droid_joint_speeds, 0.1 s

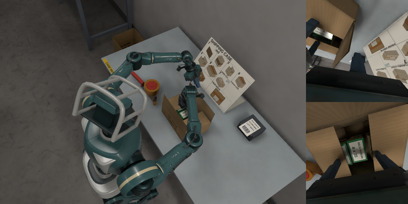R joints 81 -9 -88 53 -99 87 62, 506 94 128, 0 0 -100, 1 -100 0, 104. L joints 85 35 -87 58 -67 65 127, 643 181 197, 21 -53 -82, 93 36 1, 0. Torso joints 386. Base. Camera -53 -469 1443, 27 46 -85, 88 -47 2

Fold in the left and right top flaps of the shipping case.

[0.00, 0.00, 0.00, 0.00, 0.00, 0.00, 0.00, 0.05, -0.01, 0.00, 0.00, 0.01, 0.00, -0.01, 0.01, 1.00, 0.000, 0.000, 0.000, 0.00]
